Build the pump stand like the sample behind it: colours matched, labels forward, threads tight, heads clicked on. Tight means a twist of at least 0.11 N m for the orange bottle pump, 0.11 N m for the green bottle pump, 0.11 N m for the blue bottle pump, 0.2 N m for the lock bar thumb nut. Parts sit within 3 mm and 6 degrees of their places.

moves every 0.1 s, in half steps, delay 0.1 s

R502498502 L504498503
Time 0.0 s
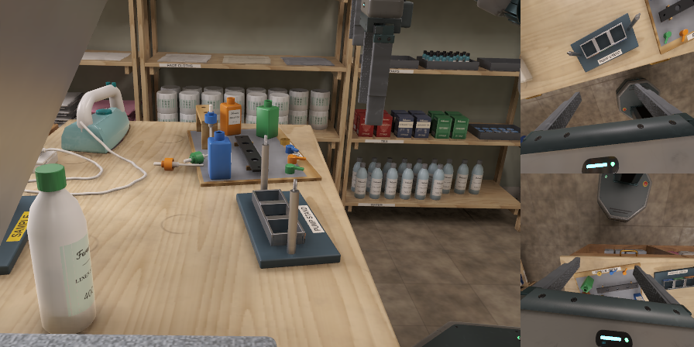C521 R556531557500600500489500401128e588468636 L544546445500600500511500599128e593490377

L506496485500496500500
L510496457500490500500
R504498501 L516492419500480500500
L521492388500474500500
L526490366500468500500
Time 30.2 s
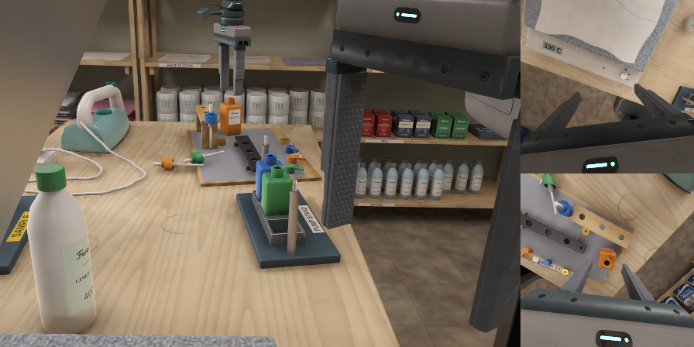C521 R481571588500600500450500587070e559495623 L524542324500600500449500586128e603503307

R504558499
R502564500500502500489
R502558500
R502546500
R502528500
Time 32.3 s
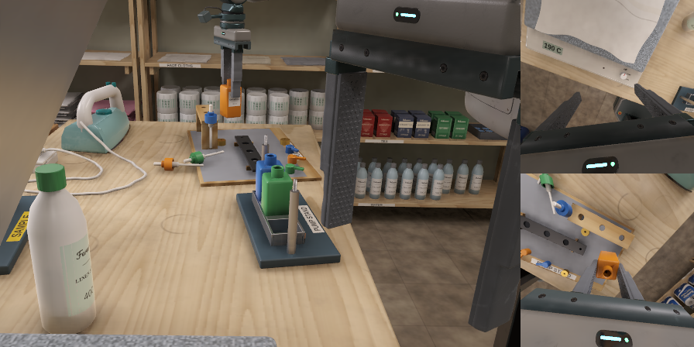C521 R481566588499600500451499587045e559494623 L524542324500600500449500586128e603503307

R512368449500488498500e487444480
R519396414500480500500e476448472
R527436377500470500500e467458467
R532468357500466498500e457470461
R533490349500464498500e446478454
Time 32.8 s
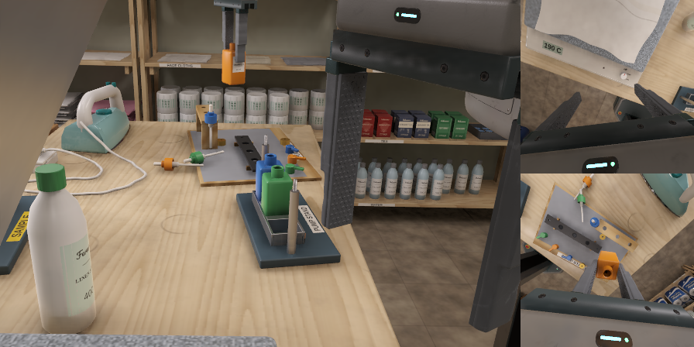C521 R484546569499600501438499579045e555484618 L524542324500600500449500586128e603503307

R535498347498464498500e441480447
R535500347498464500500e438482440
R535500347498464500500e435480432
R533498345498464500500e431482423
R533498347498464500500e430480415
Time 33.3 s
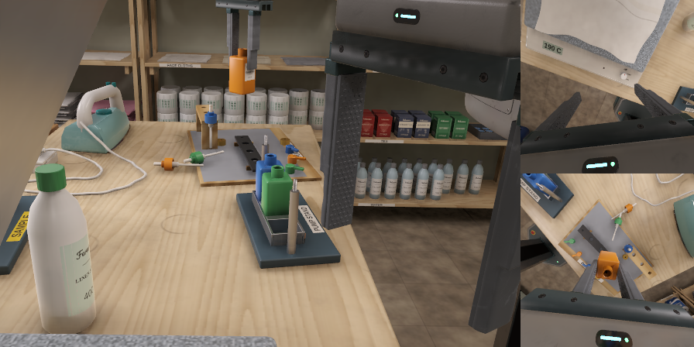C521 R491546537500600501420499559045e542479605 L524542324500600500449500586128e603503307

R533498347498464500500e429482406
R535500347498464500500e430484399
R535500347498464500500e431488391
R535500347498464500500e437486383
R533498347498464500500
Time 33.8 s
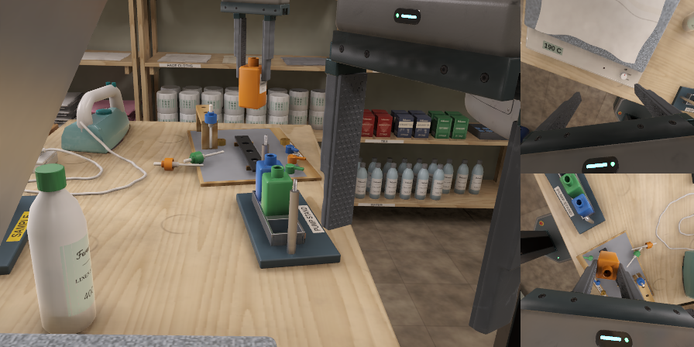C521 R497546507500600501408500538045e530476588 L524542323500600500449500586128e603503307

R533498349498464500500
R533498349498464500500
R535498349498464500500
R535498347498464500500e465498355
R535498347498464500500e474498350
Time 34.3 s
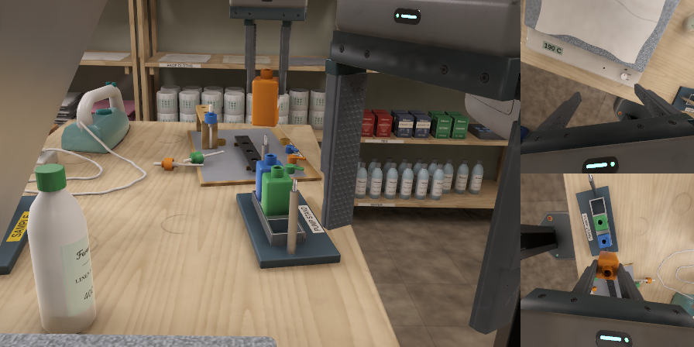C521 R504546471501600501400500510045e517474554 L524542323500600500449500586128e603503307

R535500349498464502500
R534506353498466502500
R529524371498470502500
R524546396500474500500
R516570432500482500500
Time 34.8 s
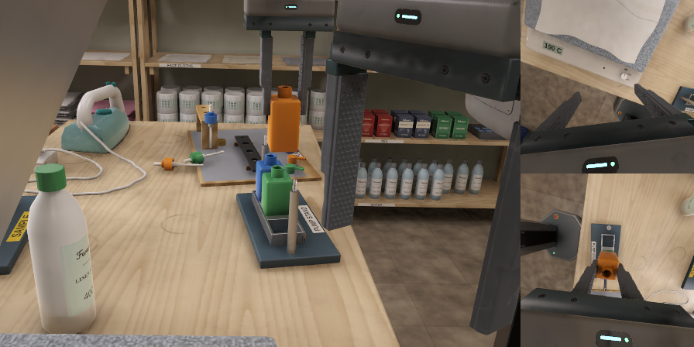C521 R511550441500600501401501486045e514476525 L524542323500600500449500586128e603503307

R510586461
R507594483498496502500
R503596494
R502586500
R502570502
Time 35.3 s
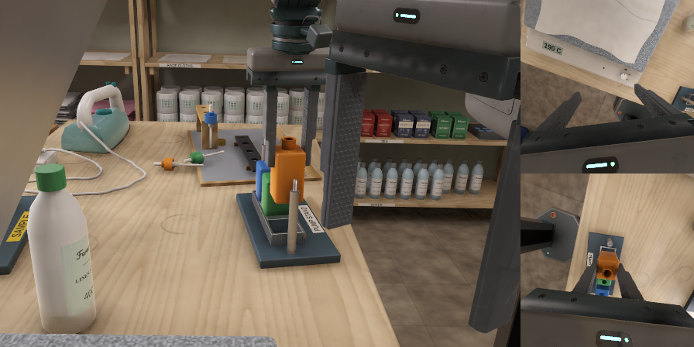C521 R512569435500600501402500481045e512488519 L524542324500600500449500586128e603503307

R504542503
R504520503
hold
hold
hold
R501508504
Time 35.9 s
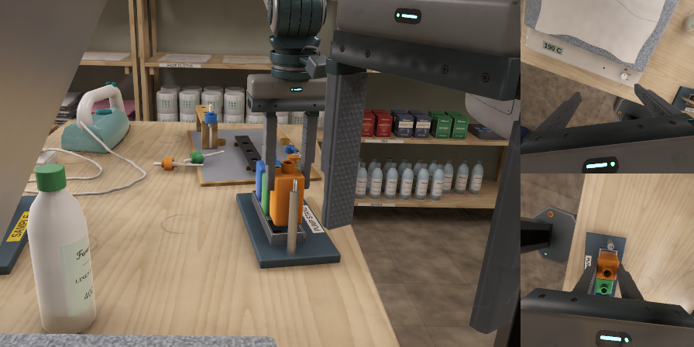C521 R512575435500600500402500481045e511491519 L524542323500600500449500586128e603503307

R501518504e499510496
R501526504e499514496
R502526502e499516496
R502526502e499518496
R502524502e499518496
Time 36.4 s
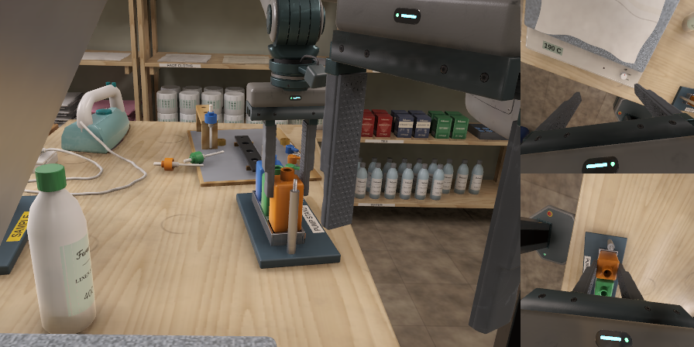C521 R512580435500600500402500481045e511494519 L524542323500600500449500586128e603503307

R502520502e499518496
R502516502e499516494
R502510502e501506496
Re500502498
hold
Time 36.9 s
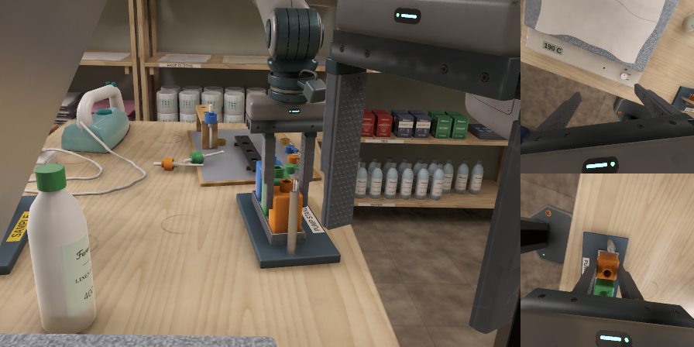C521 R512583435500600500402500481045e511495518 L524542323500600500449500586128e603503307

hold
hold
R502500502500500500513
R502498502
hold
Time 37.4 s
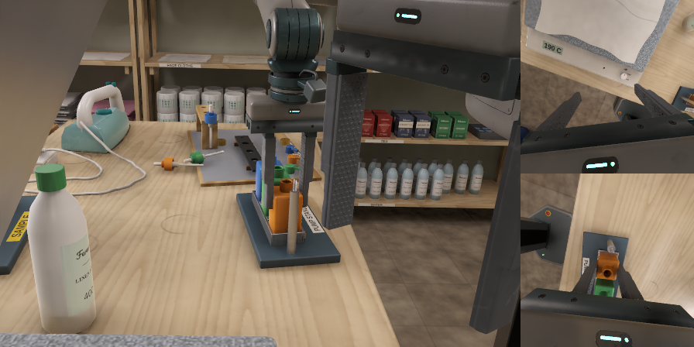C521 R512583435500600500402500481051e511495518 L524542323500600500449500586128e603503307

hold
hold
hold
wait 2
R504474503
R504448503
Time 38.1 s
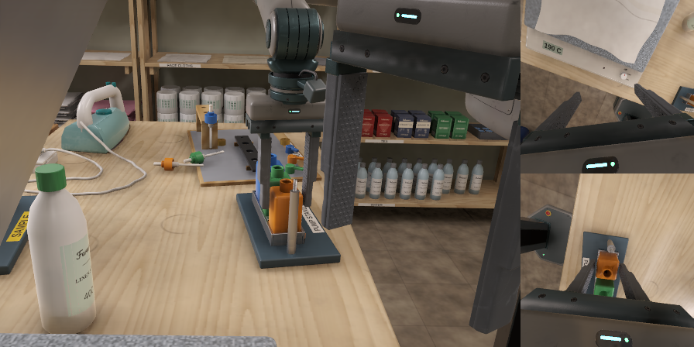C521 R512583435500600501402500481058e511495518 L524542323500600500449500586128e603503307

R501410508498498500500
R495390521500492500500
R481392558500478500500
R470412595500464500500
R459448627500452500500
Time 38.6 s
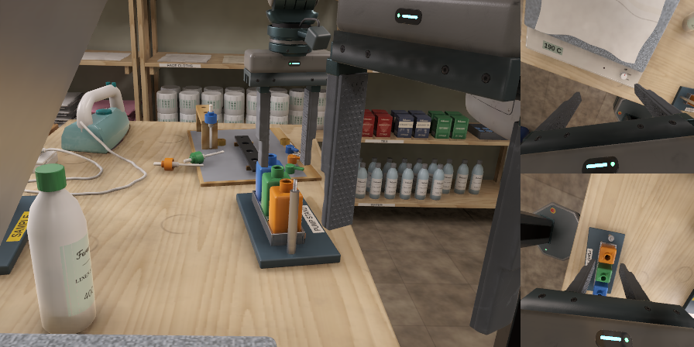C521 R509563443500600500404500471058e512484528 L524542323500600500449500586128e603503307

R450478644500446498500
R449498650500444498500
R447504650500444500500e514518634
R449504650500442500500
R449504650502442500500
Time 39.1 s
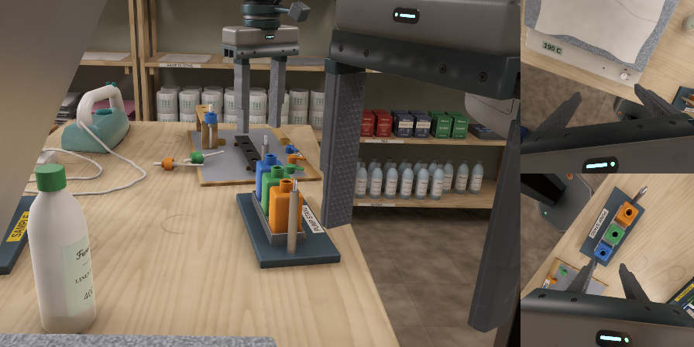C521 R499561470500600499421500439058e513486552 L524542324500600500449500586128e603503307

R451504652502442500500
R449504652502442500500
R449504652500442500500
R449504650500442500500e546520600
R449504650502444500500e547514590
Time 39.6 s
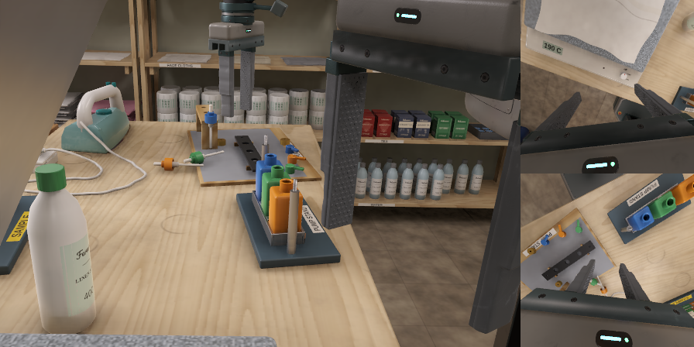C521 R487562505501600499457499410058e523492583 L524542324500600500449500586128e603503307

R447504650502442502500e548512582
R449504650502442502500
R449504650500442502497
R453508641500448500500
R459512623502454500500
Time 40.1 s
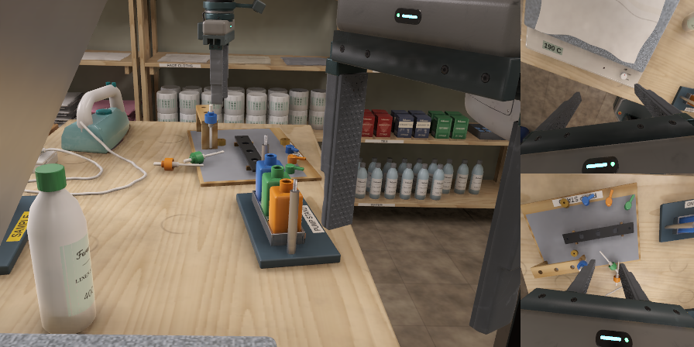C521 R476563534500600499494499400055e531494598 L524542323500600500449500586128e603503307

R470520591502464500500
R481524562502476502500
R489520533502486502500
hold
hold
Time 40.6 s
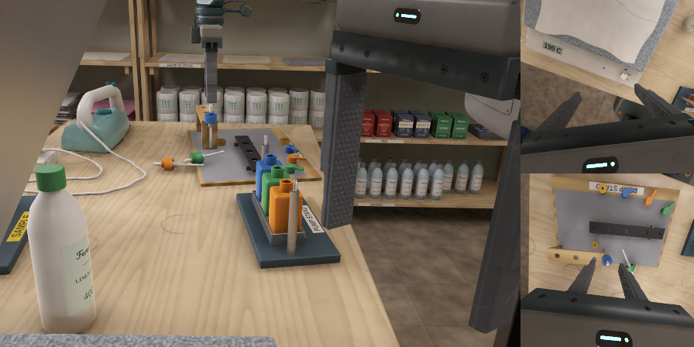C521 R471568550500600500516500401055e537499605 L524542323500600500449500586128e603503307

hold
hold
hold
R502516502
R502532502
R504550503e493520495
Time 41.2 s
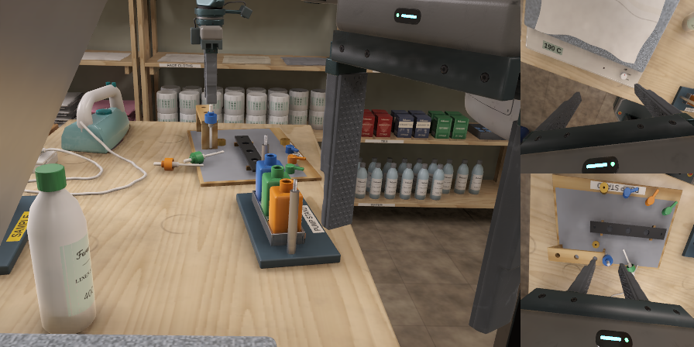C521 R471569550500600500516500401055e536500604 L524542323500600500449500586128e603503307

R502554502500500500489e496518497
R502550500
R504542501
hold
R504510503
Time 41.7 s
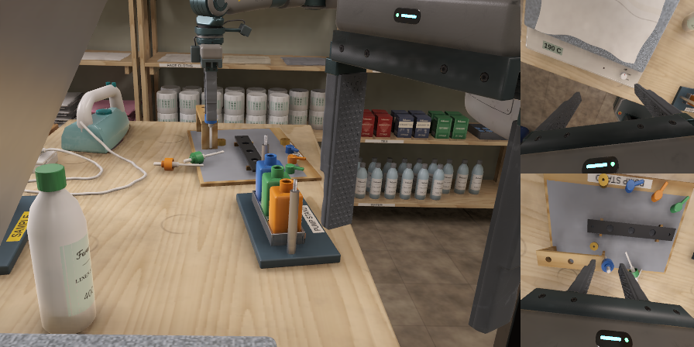C521 R471579550500600500516500401055e536503604 L524542323500600500449500586128e603503307

hold
R502500502500502500491
hold
R502498500500500500489
hold
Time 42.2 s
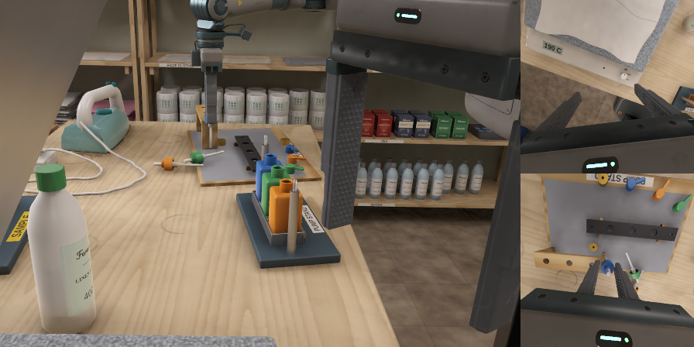C521 R471580550500600500515500401029e536503604 L524542323500600500449500586128e603503307

hold
R502498502
R502498502500500500493
R502498502500500500504
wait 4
R502474502
R502446502
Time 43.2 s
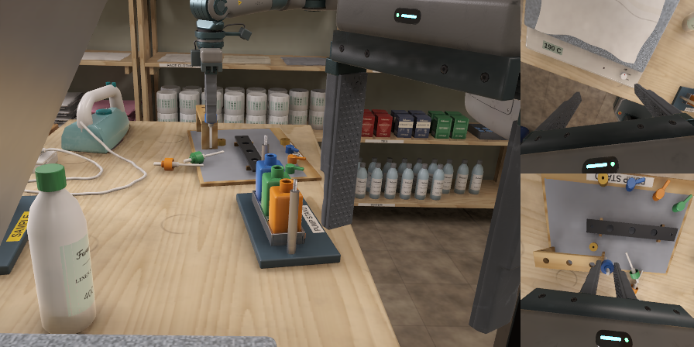C521 R471580550500600500516500401029e536503604 L524542323500600500449500586128e603503307

R502414502
R504396501
R505386497
R508384487500496500500
R524402447500482500500e489448476
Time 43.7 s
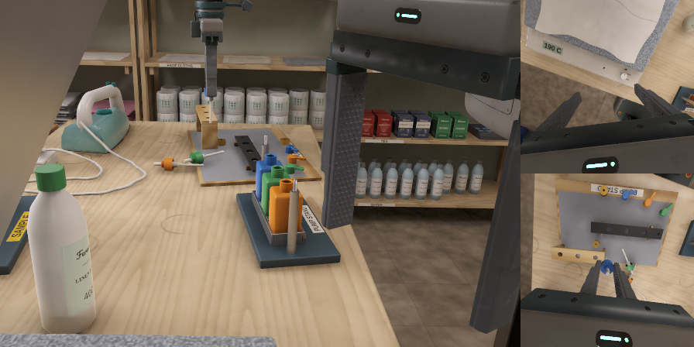C521 R471559549500600500516500401029e537494604 L524542323500600500449500586128e603503307

R542430407500466500500
R558456371500454498500
R564472358500450498500
R564480356500448498500
R564484356500448498500e451482420
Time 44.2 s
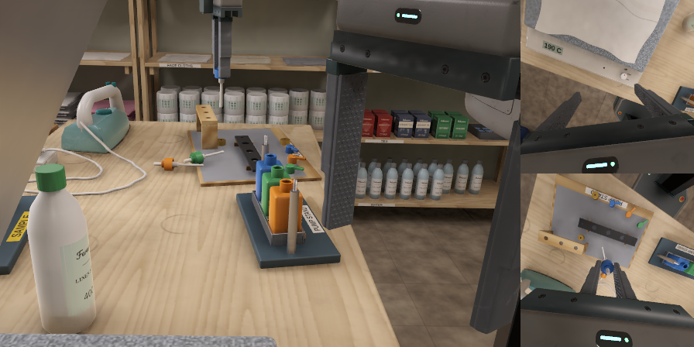C521 R481548524500600501545501411029e530487594 L524542323500600500449500586128e603503307

R564484356498448498500e451480412
R564482356498450498500e452478404
R564482356498450498500
R564484358500448498500
R564484358500448500500
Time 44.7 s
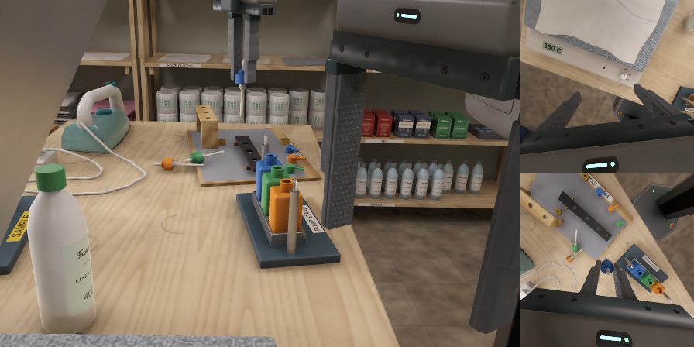C521 R494545493501600502575501434029e520483573 L524542323500600500449500586128e603503307

R563488362500450500500e464488377
R557504375498456500500e470498388
R548522396498462498500e476510403
R532542432498476498500
R517548464498486500500
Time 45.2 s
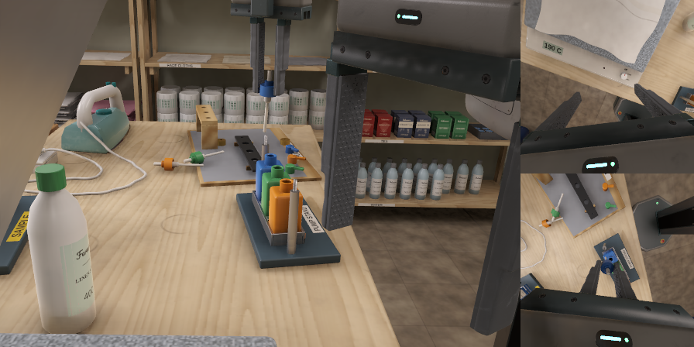C521 R505546469501600503591500459029e514482554 L524542323500600500449500586128e603503307

R508536487
R504518499
hold
hold
hold
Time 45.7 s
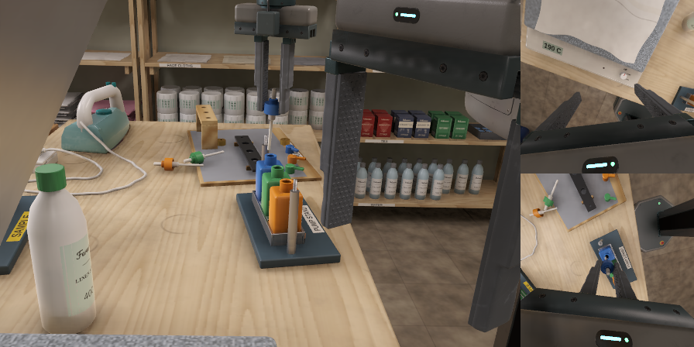C521 R506552466501600502593500462029e513486550 L524542324500600500449500586128e603503307

R502500502499500496500
R502504502496500489500
R501508504496500489500
R501512504495500491500
R504516503
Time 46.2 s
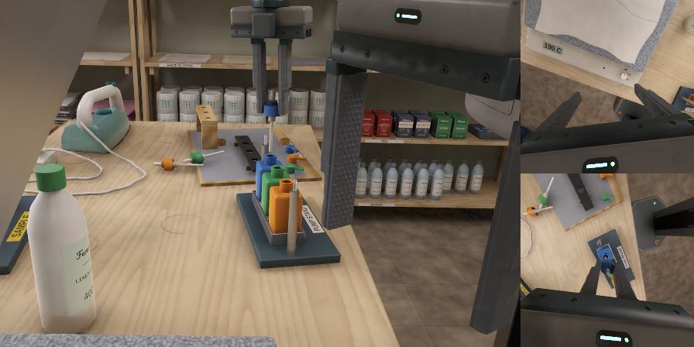C521 R506553466506600500592494462029e512488551 L524542323500600500449500586128e603503307

R504522501498500498500
R504534501
R502546502
R502558502
R502560502
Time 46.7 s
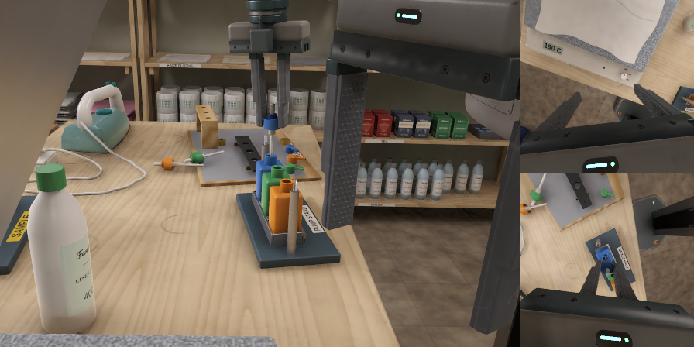C521 R506561466507600499592493462029e512494551 L524542323500600500449500586128e603503307

R504554503
R504544503e497524495
R502534502
R502530502
R502526502
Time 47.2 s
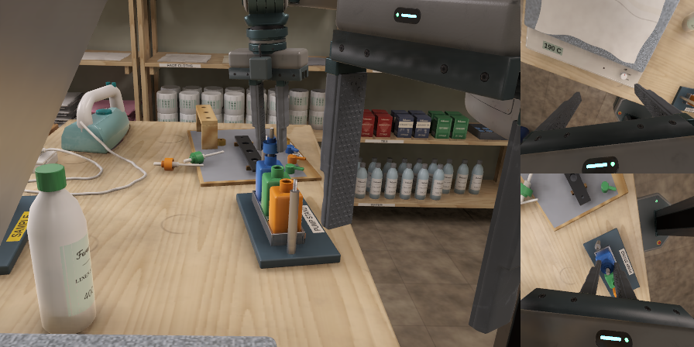C521 R506571466507600499592493462029e511499551 L524542323500600500449500586128e603502307

R502520502
hold
hold
hold
R502500502500500498510
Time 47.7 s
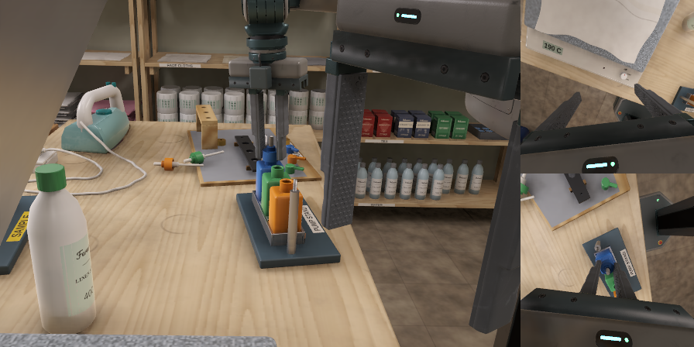C521 R506574466507600499592493462029e511501551 L524542323500600500449500586128e603503307

R502498502500500498509
hold
hold
hold
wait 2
R502496502501494506500
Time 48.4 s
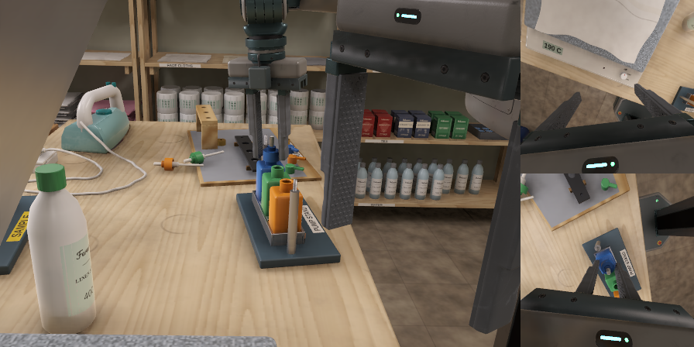C521 R506574466508600499592493462038e511501551 L524542323500600500449500586128e603503307

R502494502500488510500
R502496500500484512500
R502500500500486512500
R502502502501490508500
hold
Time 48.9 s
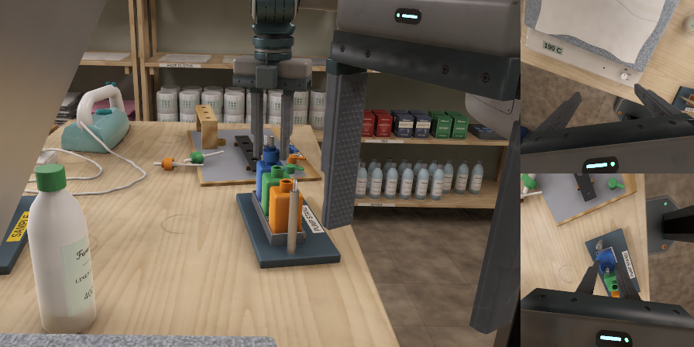C521 R506574466501600500595499470038e511500551 L524542323500600500449500586128e603503307

R502500502
hold
hold
R502498502500500500485
hold
hold
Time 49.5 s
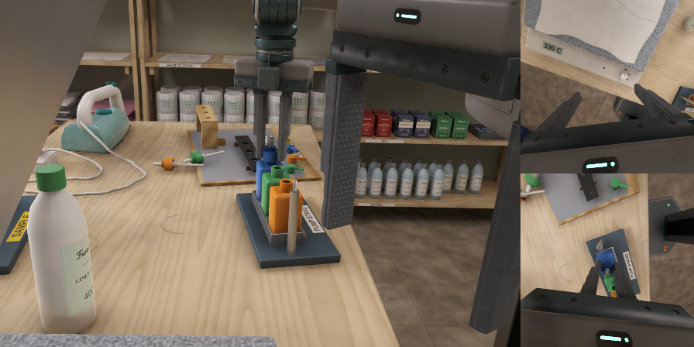C521 R506574466500600500596500471029e511500551 L524542323500600500449500586128e603503307

hold
R502498502498514500492
R504498503498542500500
R504500503500576500500
R504500503500608500500e499494492
R504500501500626500500
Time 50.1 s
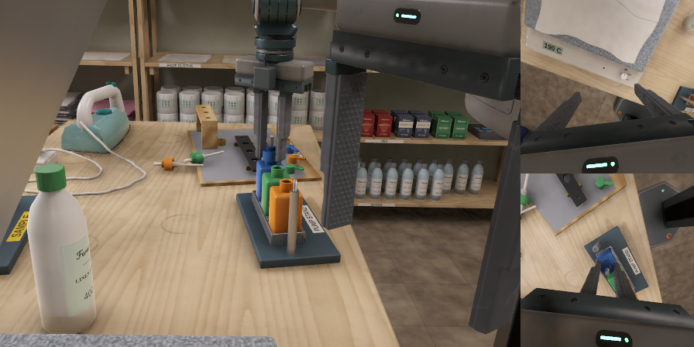C521 R506574466500600500580500439029e511499551 L524542323500600500449500586128e603502307

R504500503500636500500
R504500503500640500500e501490496
R502500502500642498500
R502502502500642498500
R502500500500640500500
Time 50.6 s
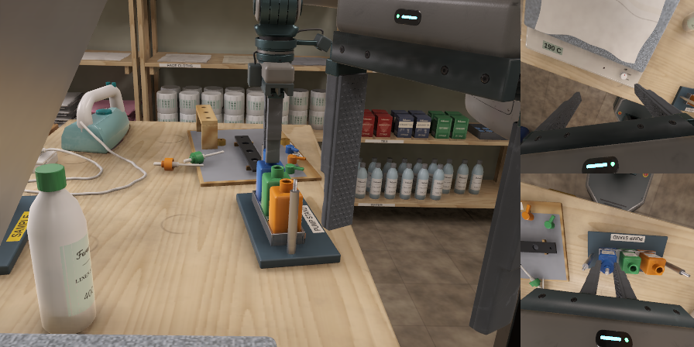C521 R506574466500600500490501401029e511497550 L524542323500600500449500586128e603503307

R502500500500640500500
R502500500498640502500
R502500502498642500500e501492496
R502500502498642502500
R502500502500642500500
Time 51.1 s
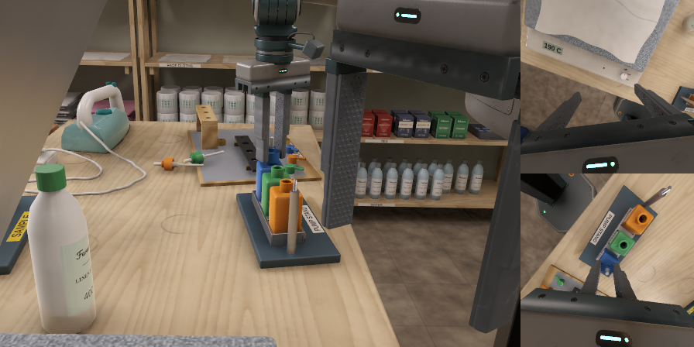C521 R506574466500600500409500458029e511495550 L524542324500600500449500586128e603503307

R502500502500640500500
R502500500500640500500e501488494
R502500502500640502500
R502500502500642502500
R502500502500642500500
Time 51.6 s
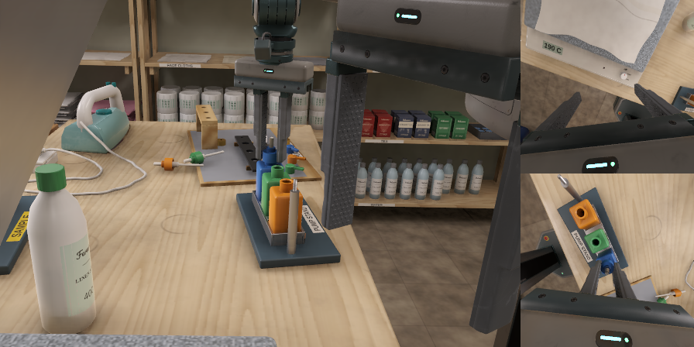C521 R506574466500600500412500548029e511493550 L524542323500600500449500586128e603503307

R500500502500642500500
R500500502500642500500e501484492
R500500502502640500500
R502500502502640500500
R502500502502640500500
